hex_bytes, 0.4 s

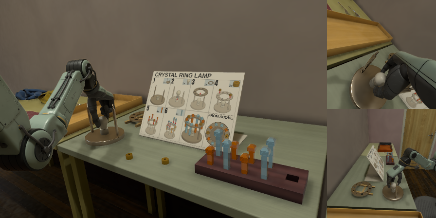R -289 318 946, 0 100 -1, 26 1 97, 32, tips 19 21 148, 19 91 150, 8 52 89, -14 48 80. Base. Camera 397, -3 29 96, 100 9 0

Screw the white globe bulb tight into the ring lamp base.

8028048007ED806588BB0800800800800800800800800800800800800800800800
